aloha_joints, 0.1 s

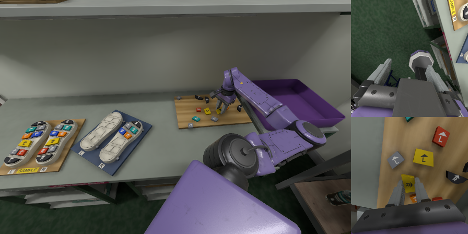R joints 107 132 81 107 40 118 -133, 196 -649 886, 0 0 -100, 93 -37 0, 29. L joints 152 52 44 92 -15 -120 69, 484 332 1131, 0 0 -100, 0 -100 0, 94. Torso joints 703. Base. Head -54 48. Camera 96 -64 1417, 39 -54 -75, -81 -59 0
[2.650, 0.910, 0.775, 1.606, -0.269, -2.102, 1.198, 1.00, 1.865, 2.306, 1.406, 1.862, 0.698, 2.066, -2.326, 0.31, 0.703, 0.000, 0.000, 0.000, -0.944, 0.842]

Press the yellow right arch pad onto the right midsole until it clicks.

[2.649, 0.909, 0.775, 1.605, -0.270, -2.102, 1.197, 1.00, 1.832, 2.273, 1.502, 1.947, 0.692, 2.183, -2.239, 0.00, 0.703, 0.000, 0.000, 0.000, -0.943, 0.842]
